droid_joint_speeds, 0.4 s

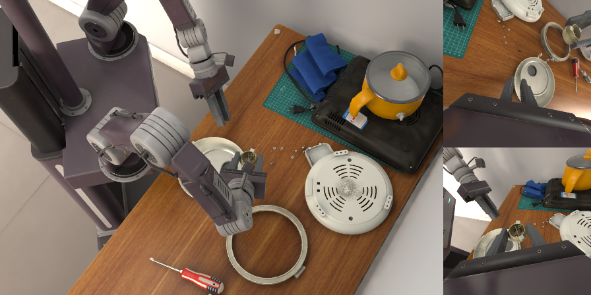R joints 49 35 113 48 74 28, 363 -253 912, 27 77 -58, 94 -33 0, 48. L joints -28 27 138 113 28 59, 323 -83 839, 15 -57 -81, -66 -66 35, 18. Torso joints 580. Camera 284 -833 2165, 1 45 -89, 98 -18 -8

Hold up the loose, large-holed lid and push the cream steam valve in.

[0.00, 0.00, 0.00, 0.00, 0.00, 0.00, 0.60, -0.04, 0.13, -0.06, 0.16, 0.02, -0.14, 0.84, 0.000]
